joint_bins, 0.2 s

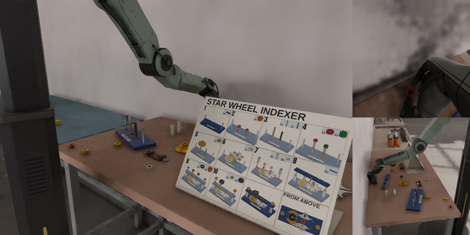R joints -21 32 42 -37 -60 76, 710 138 3, 0 0 -100, 77 -64 0, 19, tips 23 30 129, 23 82 130, 8 53 89, -13 48 80. Torso joints 825. Base. Camera -125 -821 442, 47 84 -27, 87 -49 -1

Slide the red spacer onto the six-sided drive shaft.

128 129 124 127 130 130 40 128 128 128 128 128 128 128 128 128 128 128 128 128 128 128 128
